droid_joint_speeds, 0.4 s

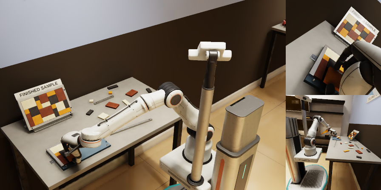R joints -77 31 80 -75 79 75, 380 619 884, 20 0 -98, 98 0 20, 27, tips 24 33 155, 24 99 157, 9 63 90, -15 61 80, -31 59 73. Torso joints 350. Base. Camera -754 1153 1982, 64 -57 -52, -66 -75 2

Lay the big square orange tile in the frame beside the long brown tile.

[0.02, 0.05, 0.02, 0.00, -0.07, 0.06, 0.92, 0.000, 0.000, 0.000, 0.000, 0.000, 0.000, 0.000, 0.000, 0.000, 0.000, 0.000, 0.000, 0.000, 0.000, 0.000, 0.000, 0.000, 0.000, 0.000]
